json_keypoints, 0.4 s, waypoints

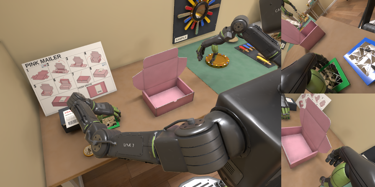R 516 -208 199, -8 13 -99, 85 53 0, 42, tips 15 18 125, 21 75 125, 4 75 125, -12 76 122, -28 78 110. L 518 355 14, 5 -2 -100, 8 100 -1, 85, tips 15 3 124, 21 -96 125, 4 -97 125, -13 -95 121, -28 -94 108. Base. Camera -115 400 786, 67 -25 -70, -41 -91 -8
{"right": {"points": [526.2, -223.6, 317.5, 489.8, -224.9, 199.0, 542.4, -191.7, 198.8], "thumb": [15.2, 18.2, 124.6], "index": [21.2, 75.4, 125.2], "middle": [3.6, 75.3, 125.1], "ring": [-12.2, 76.2, 121.7], "little": [-27.6, 78.0, 109.6]}, "left": {"points": [512.5, 356.7, 133.6, 522.9, 406.9, 13.0, 513.9, 302.4, 14.4], "thumb": [15.0, 3.5, 124.4], "index": [21.0, -96.2, 125.5], "middle": [3.8, -96.8, 125.1], "ring": [-12.7, -94.9, 121.4], "little": [-27.7, -93.7, 107.6]}, "base": [0.0, 0.0, 0.000]}

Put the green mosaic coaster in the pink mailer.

{"right": {"points": [525.9, -223.1, 317.5, 489.8, -224.6, 198.9, 542.9, -191.4, 198.8], "thumb": [15.2, 18.4, 124.6], "index": [21.2, 75.3, 125.1], "middle": [3.7, 75.0, 125.9], "little": [-27.6, 78.1, 109.7]}, "left": {"points": [508.4, 334.3, 181.4, 517.9, 376.5, 60.8, 510.2, 287.0, 62.4], "thumb": [15.2, -19.9, 125.9], "index": [20.9, -85.1, 126.6], "middle": [3.8, -92.0, 125.2], "ring": [-12.6, -91.8, 121.9], "little": [-27.7, -93.7, 107.7]}, "base": [-0.3, -0.2, 0.000]}
